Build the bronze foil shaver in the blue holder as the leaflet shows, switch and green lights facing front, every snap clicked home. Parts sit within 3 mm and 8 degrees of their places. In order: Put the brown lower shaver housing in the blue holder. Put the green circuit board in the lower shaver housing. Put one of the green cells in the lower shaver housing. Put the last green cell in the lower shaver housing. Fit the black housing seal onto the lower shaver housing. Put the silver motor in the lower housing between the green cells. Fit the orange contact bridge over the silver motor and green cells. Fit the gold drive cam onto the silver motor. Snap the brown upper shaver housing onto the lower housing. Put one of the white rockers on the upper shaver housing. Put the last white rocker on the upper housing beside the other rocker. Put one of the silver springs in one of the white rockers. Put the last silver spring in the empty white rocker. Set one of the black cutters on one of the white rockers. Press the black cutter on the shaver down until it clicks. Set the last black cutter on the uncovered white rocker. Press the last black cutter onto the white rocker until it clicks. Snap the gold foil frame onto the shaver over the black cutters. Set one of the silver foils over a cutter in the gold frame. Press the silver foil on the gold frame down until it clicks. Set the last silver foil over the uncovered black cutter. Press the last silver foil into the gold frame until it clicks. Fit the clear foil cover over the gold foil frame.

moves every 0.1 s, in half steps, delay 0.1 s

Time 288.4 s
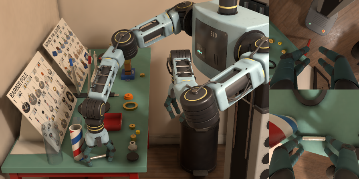C528 R458725537499600504596500529057t518463631i519537631m481536631r481463631e487637598 L535690550500600500575500434023t519519631i519480631m481481631r481519631e540637474

R502494501t500503500i500496500m500497500
R502484501
R502474501r500502500
R502466501
R502470501
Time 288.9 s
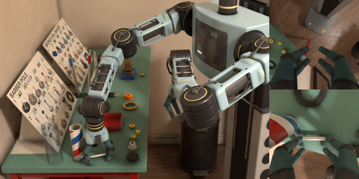C528 R458722537499600504596500529056t518464631i519536631m481532631r481467631e486636599 L535690550500600500575500434023t519519631i519480631m481481631r481519631e540637474

hold
R502488501
hold
hold
hold
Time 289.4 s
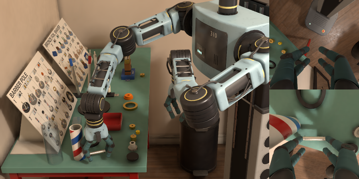C528 R458720537499600504596500529056t518464631i519536631m481532631r481467631e486634599 L535690550500600500575500434023t519519631i519480631m481481631r481519631e540637474

R522492493
R538480489500502500500
R544446502500506500500
R535414527500512500500
R523400563500520500500e473434585
R516406592500528500500e477432604
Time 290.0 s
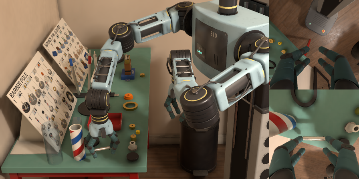C528 R464711537498600504597501526056t518464631i519536631m481532631r481467631e483628606 L535690550500600500575500434023t519519631i519480631m481481631r481519631e540637474

R514434617501536498500
R515458634501540498500
R514478643501542498500
R515486649501542498500
R515492649501544498500
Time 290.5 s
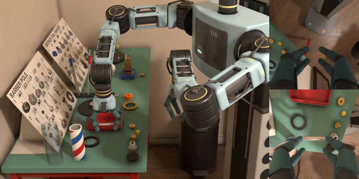C528 R466700561499600504600501502056t518464631i519536631m481532631r481467631e482620633 L535690550500600500575500434023t519519631i519480631m481481631r481519631e541636474

R515492649502544497500e542490633 Le500502500
R515492649502544497500e554492629
R515492649502544497500e567492628
R516492647501544498500
R516492647501544498500
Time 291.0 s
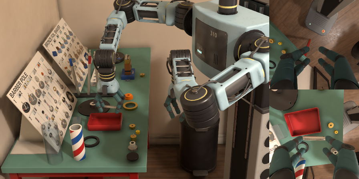C528 R469699590501600503596500473056t518464631i519536631m481532631r481467631e493618659 L535690550500600500575500434023t519519631i519480631m481481631r481519631e541637474

R516492647501542498500
R516492647501542498500
R516492647503544499500
R518492648503544499500
R515492649503544499500
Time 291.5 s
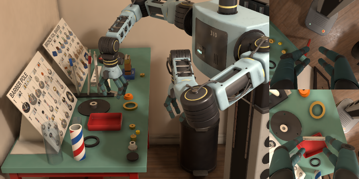C528 R471697619502600502584500446056t518464631i519536631m481532631r481467631e514621679 L535690550500600500575500434023t519519631i519480631m481481631r481519631e541637474

R515492649503544499500
R515492649503544499500e611516539
R517492650501544498500e607518530
R517492650501542498500e598516521
R518494648501544498500e587514514
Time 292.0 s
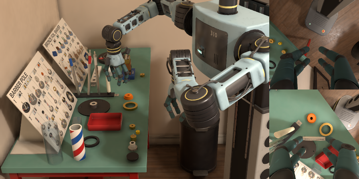C528 R473696647503600502565499424056t518464631i519536631m481532631r481467631e537624687 L535690550500600500575500434023t519519631i519480631m481481631r481519631e541637473

R518494648503544499500e574512508
R518492648503544499500e560512503
R517492650503544499500
R517490650503544499500
R517490650503544499500
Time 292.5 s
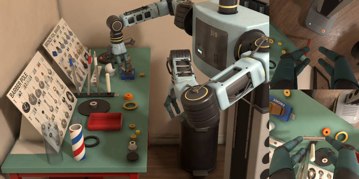C528 R476695676504600501540499408056t518464631i519536631m481532631r481467631e549626688 L535690550500600500575500434023t519519631i519480631m481481631r481519631e541637473

R518492648503542499500e517504499
R516492647502542501500e503508499
R517492645502542501500
R517494635502540501500
R516500618503536499500
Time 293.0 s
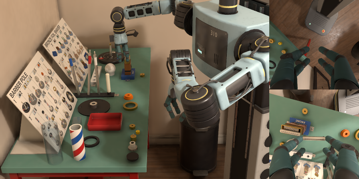C528 R478693705504600499512499401056t518464631i519536631m481532631r481467631e550626688 L535690550500600500575500434023t519519631i519480631m481481631r481519631e541637473

R512512584503526499500
R508524550
R505522522
hold
hold
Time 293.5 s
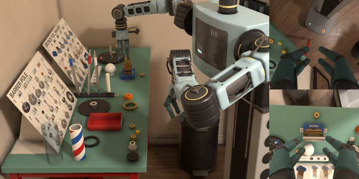C528 R480696718505600499498499400056t518464631i519536631m481532631r481467631e546626688 L535690550500600500575500434023t519519631i519480631m481481631r481519631e541637473

hold
hold
hold
hold
R503498499
hold
R504498498
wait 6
R504502498
R507506497500502500500
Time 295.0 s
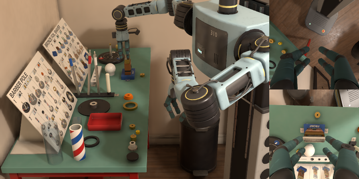C528 R480697718504600500498500400056t518464631i519536631m481532631r481467631e546626688 L535690550500600500575500434023t519519631i519480631m481481631r481519631e541637473

hold
hold
R506504499
R504506498
R503508499
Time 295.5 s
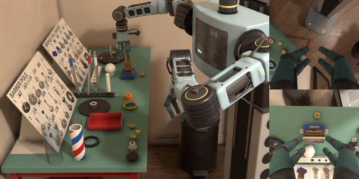C528 R481698718505600500497500400056t518464631i519536631m481532631r481467631e547627688 L535690550500600500575500434023t519519631i519480631m481481631r481519631e541637473

R503508499
hold
hold
hold
Rt500502500i500497500
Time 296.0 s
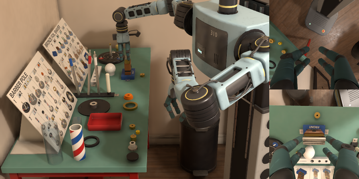C528 R481699718505600500497500400056t518464631i519536631m481532631r481467631e546627688 L535690550500600500575500434023t519519631i519480631m481481631r481519631e541637473

Rt500501500i500499500
Rt500499500i500501500m500501500r500499500
Rt500496500i500503500m500504500r500496500
Rt500494500i500505500m500506500r500494500
Rt500493500i500507500m500510500r500491500
Rt500497500i500504500
hold
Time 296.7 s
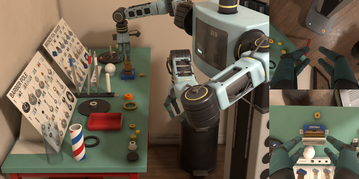C528 R481700718505600500497500400068t518458631i519542631m481539631r481461631e547627688 L535690550500600500575500434023t519519631i519480631m481481631r481519631e541637473

hold
hold
R503496499
R503486499
R503476499
R503470499
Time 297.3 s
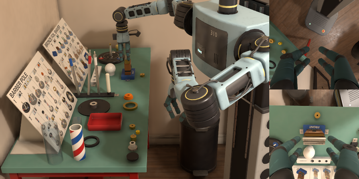C528 R481698718504600500497500400069t518457631i519543631m481543631r481458631e547626688 L535690550500600500575500434023t519519631i519480631m481481631r481519631e541637473

R504472498
R504480498
hold
hold
hold
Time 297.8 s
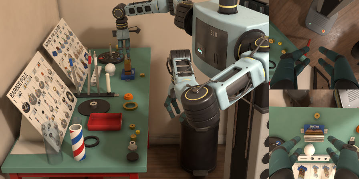C528 R481695718505600500497500400069t518457631i519543631m481543631r481458631e548626688 L535690550500600500575500434023t519519631i519480631m481481631r481519631e541637473

hold
Rt500512500i500489500m500489500r500511500
hold
Rt500512500i500489500m500489500r500511500
Rt500512500i500488500m500488500r500512500
Rt500512500i500488500m500488500r500512500
Rt500502499i500497499m500497499r500503499
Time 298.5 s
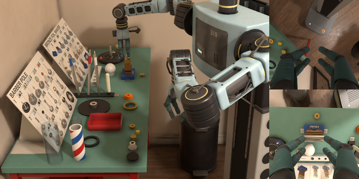C528 R481695718505600500497500400038t518474631i519529632m481529632r481472632e548626688 L535690550500600500575500434023t519519631i519480631m481481631r481519631e541637473

Rt500510497i500484496m500484496r500516496
Rt500503500i500494500m500495500r500505500
Rt500511497i500483495m500483495r500517495
Rt500499501i500501501m500501501r500499501
Rr500497501
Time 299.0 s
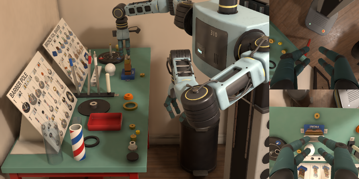C528 R481695718505600500497500400016t518483630i519516630m481516630r481484630e548626688 L535690550500600500575500434023t519519631i519480631m481481631r481519631e541637473

hold
hold
hold
R500500500499502504500
R498504499500502507500
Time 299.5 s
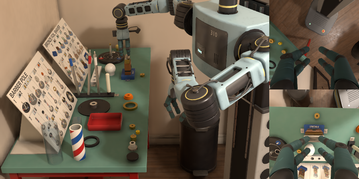C528 R481695718504600500497500400021t518481631i519519631m481518631r481481631e548626688 L535690550500600500575500434023t519519631i519480631m481481631r481519631e541637473

R498508499502504508500
R500512500500502507500
R500516500501502506500
R500518500
R500524500
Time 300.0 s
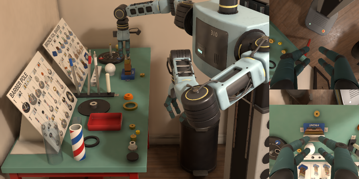C528 R480696718500600500496500400021t518481630i519518630m481518631r481481631e549626688 L535690550500600500575500434023t519519631i519480631m481481631r481519631e541636473

R501528503t500500501i500501501
R501528503t500502500i500497500m500496499r500505499
Rt500507498i500489497m500488496r500512496
Rt500513496i500481493m500480492r500520492
Rt500515495i500479491m500481491r500519491
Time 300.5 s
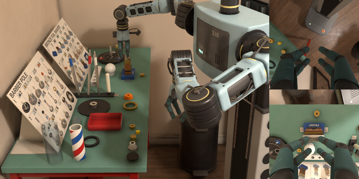C528 R480697718501600501496501400016t518481629i519514629m481509628r481491628e548626688 L535690549500600501575500434023t519519631i519480631m481481631r481519631e541637474

Ri500484494m500489495r500511495
Rt500490505i500516507m500513505r500487505
Rt500487507i500516507
Rt500485507m500512504r500488504
R500508500t500484506i500515505e506510499
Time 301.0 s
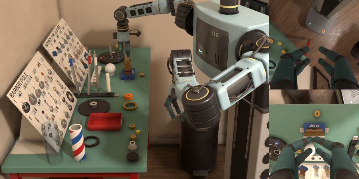C528 R480698718500600501496501400003t519488628i519508627m481515630r481485630e548627688 L535690549500600500575500434023t519519631i519480631m481481631r481519631e541637474

R501500503t500484505i500515504
R501492506t500484505i500516504
R501486506t500484504i500515504
R502486504
R503488499t500494501i500500501
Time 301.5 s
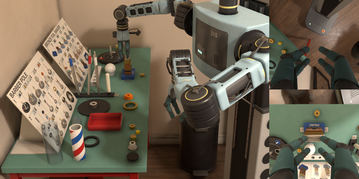C528 R480696719500600500496500400036t519473634i519525632m481519631r481481631e549627688 L535690550500600500575500434023t519519631i519480631m481481631r481519631e541637474

Rt500505499i500494499
Rt500510498i500493498
Rt500510497
Ri500497499
hold
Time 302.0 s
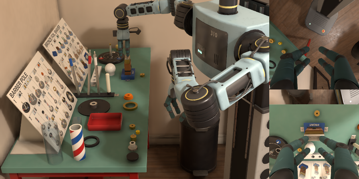C528 R480695718500600500496500400025t519480632i519521631m481519631r481481631e550627688 L535690550500600500575500434023t519519631i519480631m481481631r481519631e541637473

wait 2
R503506499
R503512499
R501516498
R501516498
R501516498
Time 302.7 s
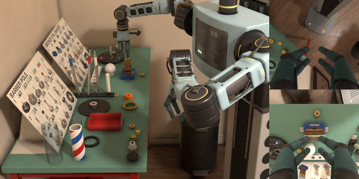C528 R480697718500600500496500400022t519481631i519519631m481519631r481481631e549627688 L535690550500600500575500434023t519519631i519480631m481481631r481519631e541637473

R503520499
hold
hold
Rt500502501
hold
Ri500502502
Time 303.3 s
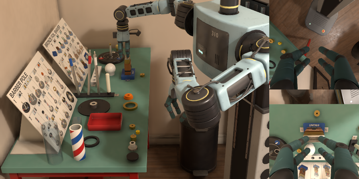C528 R480697718500600501496501400022t519480631i519518630m481519631r481481631e548627688 L535690549500600500575500434023t519519631i519480631m481481631r481519631e541637474

Rt500503501
hold
Ri500502502
R502508501t500492500i500513502m500510500r500490500
R501486498t500490500i500515502
R500472474498508503500t500489500i500517501
R499466432499522502500t500490501i500516501
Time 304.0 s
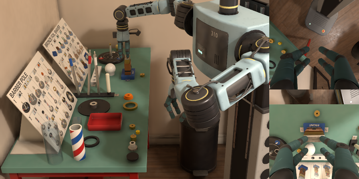C528 R480697718501600500496500400035t519474631i519526632m481526631r481474631e548627688 L535690550500600500575500434023t519519631i519480631m481481631r481519631e541637474

R497470391499534502500t500498500i500503500e534500499
R498482365500542500500t500502500i500496499e527502499
R494492355499544502500e516506498
R493498354497546501500e503502499
R487500355497546501500i500498500e488506500
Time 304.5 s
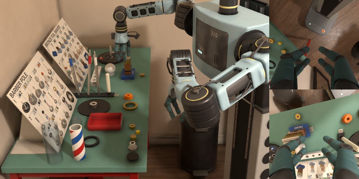C528 R478693694499600501469501405042t519471631i519530631m481529631r481472631e554627688 L535690550500600500575500434023t519519631i519480631m481481631r481519631e541637473

R483500355497548501500
R478500354498548499500i500499500
R474502354498548499500
R467508357497548501500
R460518359497548501500
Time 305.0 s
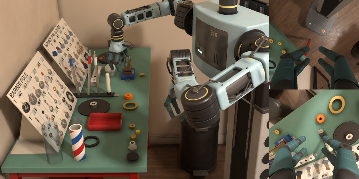C528 R474693669500600501443501418041t519471631i519529631m481529631r481472631e549627688 L535690550500600500575500434023t519519631i519480631m481481631r481519631e541637473

R453526364497548501500
R446530367497546501500
R441532371497546501500
R438534371499546502500
R435534374499546502500
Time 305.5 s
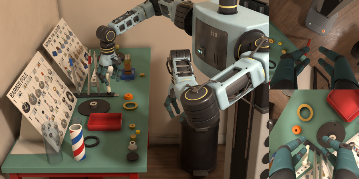C528 R462699640500600500418500442041t519471631i519529631m481529631r481472631e522622683 L535690550500600500575500434023t519519631i519480631m481481631r481519631e541637474

R431534376499546502500e368480421
R427534378499546502500e374484408
R423534380499546502500e383486395
R418536384499546502500e392494384
R414534386498546503500
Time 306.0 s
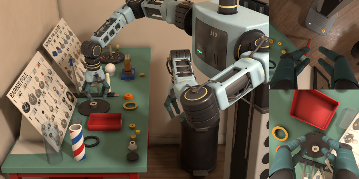C528 R449706619501600501405501468041t519471631i519529631m481529631r481471631e501619669 L535690550500600500575500434023t519519631i519480631m481481631r481519631e541637474

R415532392498544503500
R421528401499540504500
R435524417499532504500
R451518437499524504500
R468512458498516503500
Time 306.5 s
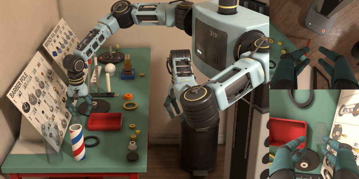C528 R433712599501600500400501496041t519471631i519529631m481529631r481471631e485623643 L535690550500600500575500434023t519519631i519480631m481481631r481519631e540637474

R482506476
R493502488499504502500
hold
hold
hold
R501510498500498500500
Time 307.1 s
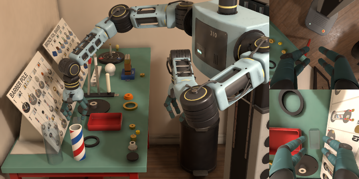C528 R430713596500600500400500500041t519471631i519529631m481529631r481472631e484624640 L535690550500600500575500434023t519519631i519480631m481481631r481519631e540637474

R499522497500496500500
R499532497
R498534499
R501530498
R501526498
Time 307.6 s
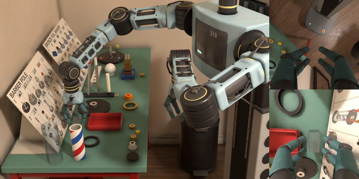C528 R430718596500600500400500498041t519471631i519529631m481529631r481471631e483628637 L535690550500600500575500434023t519519631i519480631m481481631r481519631e540637474

R503516499
hold
hold
hold
hold
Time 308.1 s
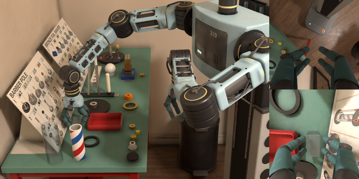C528 R430721596500600500400500498041t519471631i519529631m481529631r481471631e483629636 L535690550500600500575500434023t519519631i519480631m481481631r481519631e540637474

Rt500506500i500495500m500495500r500505500
hold
Ri500495500m500495500r500505500
Rt500504499i500494499m500494499r500506499
Rt500512496i500482495m500483495r500518495
Rt500519493i500473489m500473489r500527489
Rt500516494i500476491m500477491r500523491
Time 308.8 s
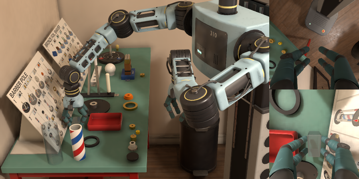C528 R430721596500600500400500498027t519479631i519523631m481522631r481478631e483629636 L535690550500600500575500434023t519519631i519480631m481481631r481519631e540637474

Rt500511496i500482493m500482493r500517493
R503492499t500508498i500487496m500487496r500512496
R503480499t500506499i500489497m500490497r500509497
R503470499t500505499i500491498m500491498r500508498
R503466499t500505499i500492498m500492498r500508498e498478503
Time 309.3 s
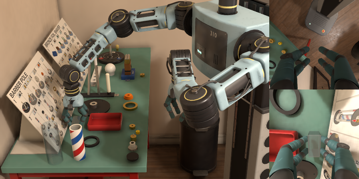C528 R430719596500600500400500498027t519479631i519522631m481522631r481478631e483628637 L535690550500600500575500434023t519519631i519480631m481481631r481519631e540637474

R503472499t500505499i500492498m500493498r500507498e499480502
R503482499t500504499i500493498m500493498e498490499
R503490499m500494498r500506498
Rt500504499i500494498m500495498
Rm500494498
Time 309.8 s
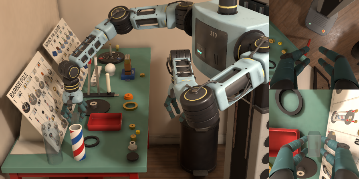C528 R430716596500600500400500498028t519478631i519523631m481523631r481478631e483626638 L535690550500600500575500434023t519519631i519480631m481481631r481519631e540637474

Rt500505499i500492498m500492498r500507498
R504496501t500507498i500488497m500489497r500510497
R517488514t500508498i500487496m500488497r500511497
R532478531t500507498m500489497
R555466555i500489497m500490497
R573456574t500506498i500490497m500491497r500509497
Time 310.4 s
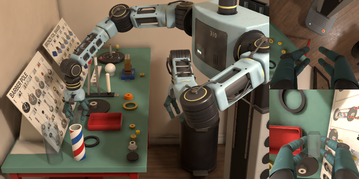C528 R433714599500600500400500498027t519479631i519522631m481522630r481478631e485623644 L535690550500600500575500434023t519519631i519480631m481481631r481519631e540637474

R587456590500502500500i500491498m500492498r500509498
R593458599r500508498e572474616 Le501500498
R592462603501502498500i500490497m500491497r500509497
R590464607t500507498i500489496m500490497r500510497
R586466609501502498500
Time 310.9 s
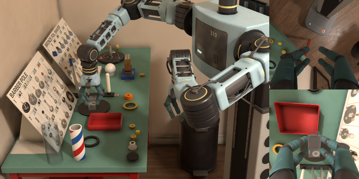C528 R450705619499600500400499499028t519479631i519523631m481522630r481478630e500619668 L535690550500600500575500434023t519519631i519480631m481481631r481519631e541637474

R581468613i500488496m500489497r500511497
R576468617t500508498m500488497r500512497
R575468619502502497500i500487496m500487496r500512496
R574468620
R570468623502504497500m500488497e631532540
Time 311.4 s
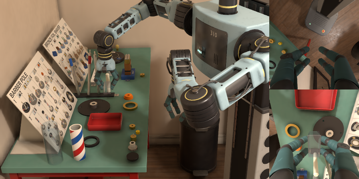C528 R465699641499600499400499500027t519479631i519522630m481522631r481478630e525623684 L535690550500600500575500434023t519519631i519480631m481481631r481519631e541637474

R565470626t500507498i500488497m500489497r500511497e626532527
R559470629r500510497
R552476632501502498500t500506498i500489497
R547480633m500490497
R542482637r500509497e573512498
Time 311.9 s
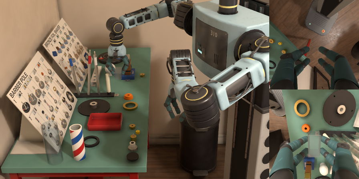C528 R475694666499600499400499501027t519479631i519523631m481522631r481478630e549628688 L535690550500600500575500434023t519519631i519480631m481481631r481519631e541637473

R538484639503502499500
R532484641t500508498i500487496m500488496r500512496
R528484643503502499500t500509498i500486496m500486496r500514496
R524484642i500485495m500486495e513498499
R521486640503504499500e497500501
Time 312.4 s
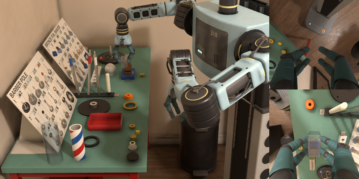C528 R481691694499600499400499502027t519479631i519522631m481522631r481478630e557629688 L535690550500600500575500434023t519519631i519480631m481481631r481519631e541637473

R517490631t500507498i500487496m500487496r500512497
R513494616i500489497m500489497r500510497
R510496590t500506498i500490497m500491497r500509497
R507498567t500505499m500492498
R505500539i500491498r500508498
